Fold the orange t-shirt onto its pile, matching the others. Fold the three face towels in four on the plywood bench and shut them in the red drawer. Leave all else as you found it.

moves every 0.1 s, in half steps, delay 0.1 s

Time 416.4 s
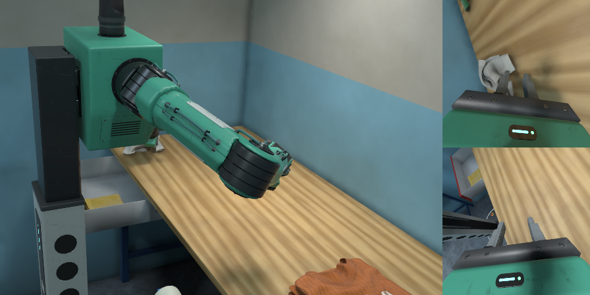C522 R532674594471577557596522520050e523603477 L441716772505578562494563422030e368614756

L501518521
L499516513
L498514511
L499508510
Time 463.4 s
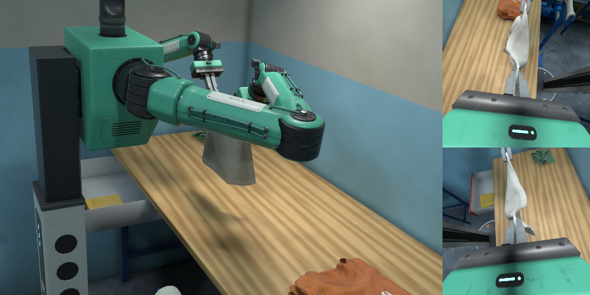C522 R525625640467571562589500546003e552596513 L504625681531574441411500454005e415618761

hold
hold
hold
hold
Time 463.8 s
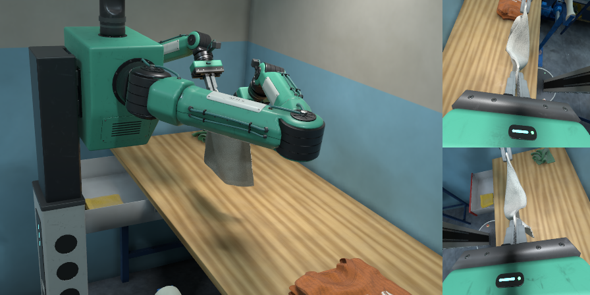C522 R525625640467571563589500546003e552596513 L504625681531574441411500454005e415618761

hold
hold
hold
hold
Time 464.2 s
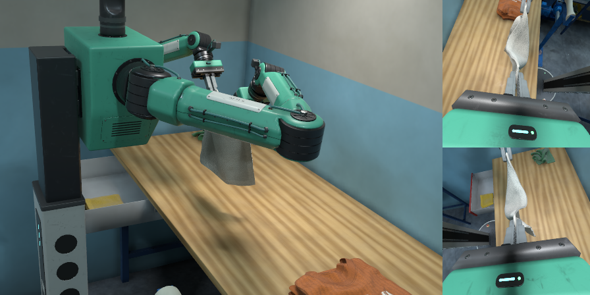C522 R525625640467571563589500546003e552596513 L504625681531574441411500454005e415618761

hold
hold
hold
hold
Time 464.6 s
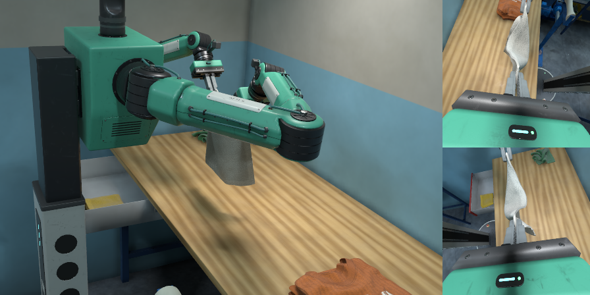C522 R525625640467571563589500546003e552596513 L504625681531574441411500454005e415618761

hold
hold
hold
hold
